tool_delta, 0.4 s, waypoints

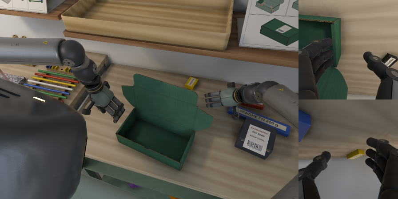R 272 702 611, -31 76 57, -94 -17 -29, 69, tips 0 -44 145, 23 42 147, 0 43 147, -23 43 147. L -195 629 494, 15 99 1, -87 12 48, 59, tips 0 39 145, 23 -38 147, 0 -38 147, -23 -38 147. Base. Camera 763, -4 75 66, 100 6 0

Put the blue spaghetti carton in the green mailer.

R497487532480510477501t500500500i500500500 L500500500500500500501i500500500m500500500r500500500 B500500500
